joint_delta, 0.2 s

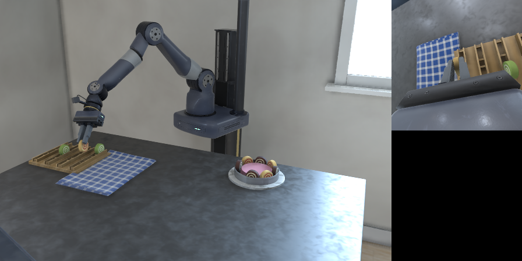R joints 11 55 71 59 31 103, 724 -25 854, 61 34 -72, 38 -92 -11, 14. Torso joints 448. Base. Camera 1459 1218 1376, -71 -63 -33, -67 74 1

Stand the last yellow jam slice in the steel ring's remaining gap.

R462464564524487483499 B500500500
